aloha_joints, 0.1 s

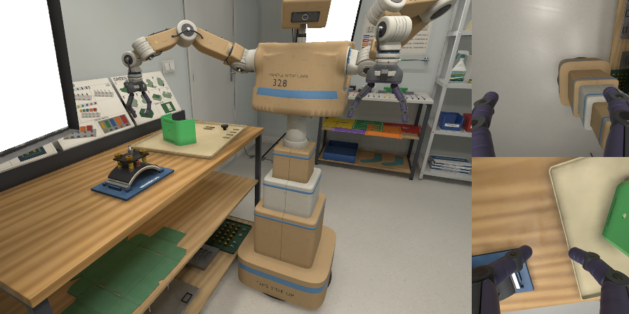R joints -47 139 -7 58 -41 57 -61, 388 -633 206, -1 -1 -100, -98 21 1, 45, tips 0 -31 146, 0 31 146. L joints 143 35 -134 101 -74 38 -125, 389 332 285, 0 0 -100, 0 -100 0, 126, tips 0 75 146, 0 -74 147. Torso joints 505. Base. Camera 1297 308 485, -83 -41 -38, -44 90 -2
[2.496, 0.616, -2.332, 1.757, -1.294, 0.659, -2.187, 1.00, 0.000, 0.075, 0.146, 0.000, -0.074, 0.147, -0.826, 2.418, -0.114, 1.018, -0.718, 0.991, -1.066, 0.35, 0.000, -0.031, 0.146, 0.000, 0.031, 0.146, 0.505, 0.000, 0.000, 0.000]

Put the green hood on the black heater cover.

[2.502, 0.622, -2.329, 1.769, -1.295, 0.657, -2.181, 1.00, 0.000, 0.075, 0.146, 0.000, -0.074, 0.147, -0.811, 2.413, -0.116, 1.033, -0.722, 0.981, -1.068, 0.35, 0.000, -0.031, 0.145, 0.000, 0.031, 0.147, 0.505, -0.007, 0.000, 0.000]
